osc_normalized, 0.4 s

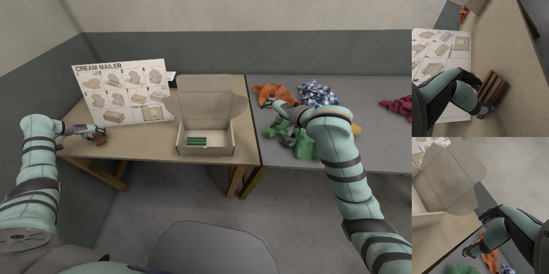R 555 -139 186, 40 15 -90, 78 47 42, 68, tips 13 -1 104, 18 79 106, 3 80 105. L 468 631 20, 18 18 -97, -71 70 0, 40, tips 13 -12 105, 17 -65 105, 3 -65 106. Base. Head 10 44. Camera 154 16 552, 59 12 -80, 17 -98 -3

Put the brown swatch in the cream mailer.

[0.000, 0.000, 0.000, 0.000, 0.000, 0.000, -0.68, 0.000, 0.000, 0.000, 0.000, 0.000, 0.000, 0.000, 0.000, 0.000, 0.047, -0.496, 0.102, 0.001, 0.002, 0.121, 0.37, 0.000, 0.022, 0.009, 0.001, -0.026, 0.008, -0.002, -0.010, 0.002, 0.000, 0.000, 0.000, 0.000, 0.000]
